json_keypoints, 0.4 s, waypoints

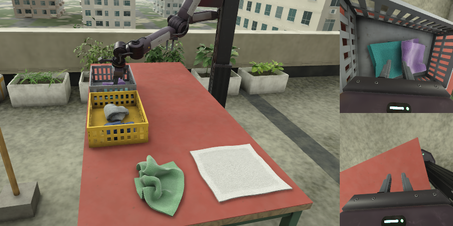R 246 -237 927, 5 0 -100, -100 4 -5, 28. L 521 404 882, 24 -29 -93, 26 -90 35, 30. Base. Camera 218 1687 1391, 0 -89 -47, -100 -3 5
{"right": {"points": [240.2, -236.3, 1046.9, 270.0, -237.8, 928.2, 222.3, -235.9, 925.9]}, "left": {"points": [492.1, 438.2, 993.5, 527.6, 381.1, 891.0, 514.9, 425.9, 873.7]}, "base": [0.0, 0.0, 0.000]}

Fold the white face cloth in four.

{"right": {"points": [239.9, -237.3, 1046.6, 270.1, -238.9, 928.0, 222.5, -236.7, 925.5]}, "left": {"points": [486.4, 431.7, 1048.4, 518.3, 387.6, 938.0, 503.7, 439.0, 926.7]}, "base": [-0.2, 0.3, 0.000]}
